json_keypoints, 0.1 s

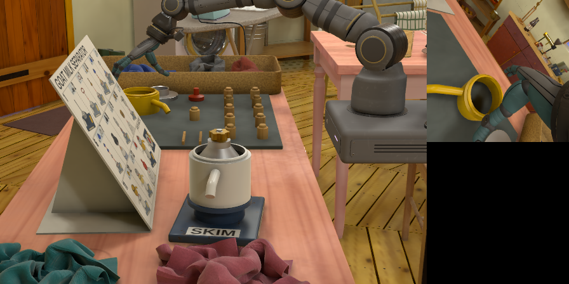R 664 -152 913, -3 -1 -100, 96 28 -3, 81, tips 13 -31 89, 17 110 90, 3 111 91. Base. Camera 448 1719 1343, 1 -95 -31, -100 -1 0
{"arm": {"points": [667.7, -151.4, 1032.5, 615.6, -166.0, 914.2, 712.3, -138.3, 911.0], "thumb": [12.7, -31.0, 89.1], "index": [17.5, 109.9, 89.9], "middle": [3.3, 110.7, 90.9]}, "base": [0.0, 0.0, 0.000]}

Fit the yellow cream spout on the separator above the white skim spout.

{"arm": {"points": [667.7, -150.3, 1026.1, 615.6, -164.8, 907.8, 712.3, -137.2, 904.6], "thumb": [12.8, -31.2, 89.0], "index": [17.4, 109.8, 89.9], "middle": [3.4, 110.8, 90.8]}, "base": [0.0, -0.1, 0.000]}
